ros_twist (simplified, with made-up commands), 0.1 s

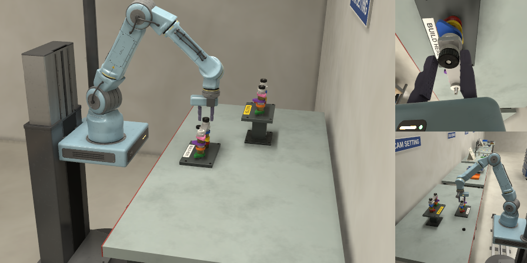R 506 -33 140, 0 0 -100, 99 17 0, 34. Base. Camera 790 -1773 783, -17 91 -37, 98 20 2

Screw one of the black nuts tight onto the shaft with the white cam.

twist: {linear: {x: -0.018, y: 0.023, z: 0.001}, angular: {x: 0.00, y: -0.01, z: 2.20}}
gripper: {position: 0.034}
cmd_vel: {linear: {x: 0.000, y: 0.000}, angular: {z: 0.00}}
